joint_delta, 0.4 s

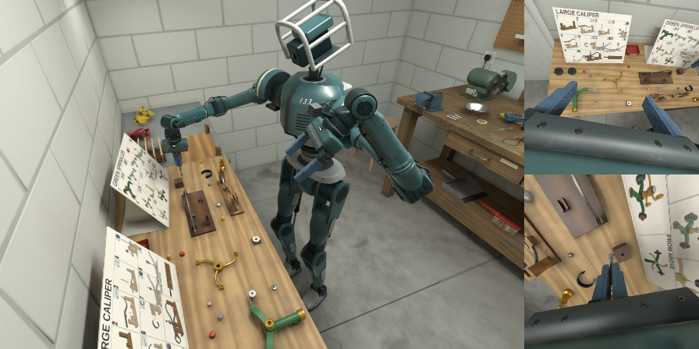R joints 49 52 -44 86 -115 99 -39, 495 -369 145, 1 0 -100, 88 -48 1, 4. L joints 54 70 -4 115 -85 98 8, 420 337 480, 60 -35 -72, -51 -86 0, 110. Torso joints 501. Base. Camera 850 792 896, -47 -66 -58, -80 60 -2

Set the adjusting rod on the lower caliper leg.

R522495444656541531181496 L502500499499500501500500 B500500500
